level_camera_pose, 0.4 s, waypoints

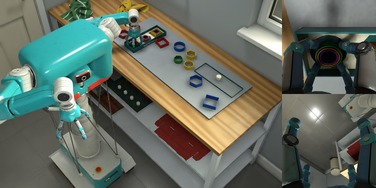R -286 1071 789, 0 100 0, 74 0 67, 126, tips 0 -73 123, 72 0 123, 0 72 123, -72 0 123. L -64 1419 1718, 0 100 1, 10 -1 100, 53, tips 0 34 123, 34 0 123, 0 -33 123, -33 0 123. Base. Camera 1459, -1 75 67, 100 2 0
R429768447500600500574500567126t500500500i500500500m500500500r500500500 L484855680500600501510499600053t500500500i500500500m500500500r500500500 B500500500

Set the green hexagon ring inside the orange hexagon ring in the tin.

L485848678500600500509500600062t500505500i504500500m500495500r494500500
